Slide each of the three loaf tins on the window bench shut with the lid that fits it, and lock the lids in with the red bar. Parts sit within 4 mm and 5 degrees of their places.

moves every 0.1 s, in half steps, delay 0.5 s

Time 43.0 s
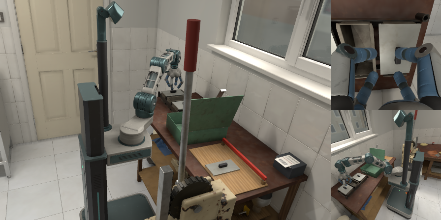C527 R531693728509599514537483592054t500464657i537500657m500537658r464500657e498630653

R517452395494500505500
R518452394
R517452395
R517452395
R518452394e480486440
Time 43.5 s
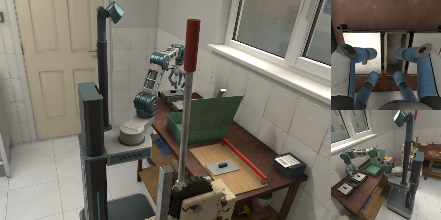C527 R535680702502600503538496593053t500464657i537500657m500536658r464500657e499619637

R518452394
R516452398
R518452397
R518452394500502500500
R518454394503502498500
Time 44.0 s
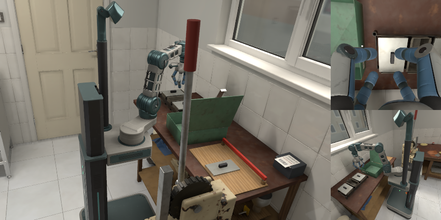C527 R540667672501600501538498593053t500464657i537500657m500536658r463500657e496611617

R517454392506500495500
R518454394507500492500
R518454394507500492500
R516456394506500491500
R517458392506500491500
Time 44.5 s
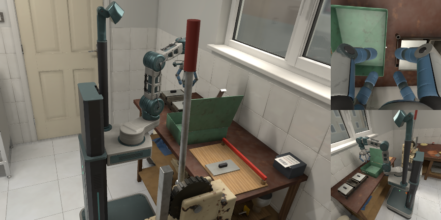C527 R544656648501600502538498593053t500464657i537500657m500536658r463500657e490609602

R517458392504502489500
R518458394503502488500
R520460393500502487500
R519462391499500488500e503502478
R519466391497500490500
